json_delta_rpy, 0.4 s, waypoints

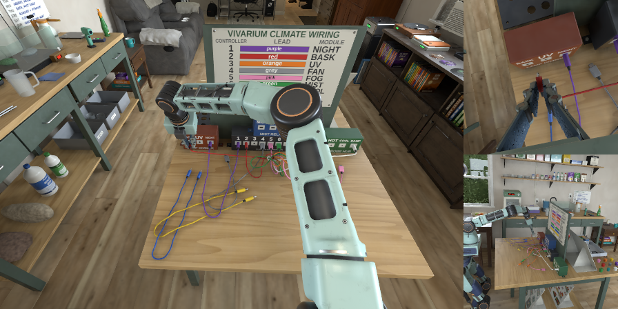R 645 328 95, 37 1 -93, 1 -100 0, 12. Base. Camera 2 138 669, 72 3 -70, 4 -100 0

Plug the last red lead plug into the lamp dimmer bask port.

{"arm": {"position": {"x": 5.7, "y": 8.8, "z": -4.7}, "rotation": {"roll": 0.2, "pitch": -0.1, "yaw": -0.1}, "grip": 0.00}}
